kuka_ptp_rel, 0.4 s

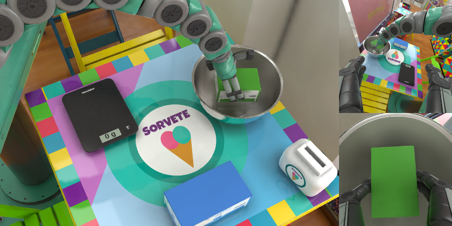R joints -8 16 -11 18 10 12 103, 781 25 860, 42 5 -91, 13 -99 0, 73, tips 0 -48 145, 12 42 147, -12 42 147. L joints 24 -4 27 29 1 21 31, 455 220 1194, 48 -69 -55, -70 -68 24, 126, tips 0 75 145, 12 -74 147, -12 -74 147. Camera 646 -685 1817, -4 53 -85, 99 10 1

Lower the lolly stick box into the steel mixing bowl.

R: PTP_REL {A1 0.25, A2 0.85, A3 -0.47, A4 0.40, A5 0.07, A6 -1.38, A7 0.47}
R: GRIP(57.7)
